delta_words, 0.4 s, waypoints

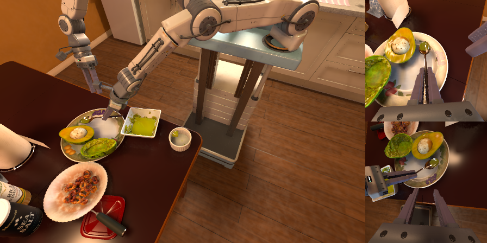R -375 512 531, 10 89 -44, -83 32 46, 40. L -334 576 440, -63 78 -5, -8 0 100, 8. Camera 626, -1 81 58, 100 1 0

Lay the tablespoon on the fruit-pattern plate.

R right 0 L right 2 down 17 tipnear 1 tipleft 1 close 8
